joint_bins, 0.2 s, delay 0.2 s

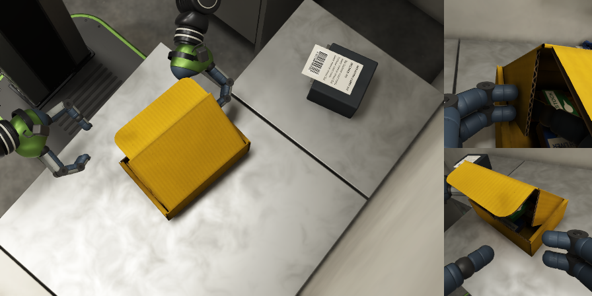R joints 24 -21 95 64 -99 3, 384 -134 941, 65 53 -54, 61 -79 -5, 47, tips 0 -33 130, 12 31 131, -12 32 130. L joints 3 -6 61 96 -64 -17, 513 90 881, 88 -35 -32, -33 -94 12, 1, tips 0 10 129, 12 -8 131, -12 -8 130. Torso joints 808. Base. Camera 764 -189 2030, -16 19 -97, 76 65 1

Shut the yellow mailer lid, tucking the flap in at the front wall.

79 131 143 85 145 163 96 128 128 128 128 128 128 128 128 128 128 128 128 128 128 128 0 128 128 128 128 128 128 128 128 128 128 128 128 128
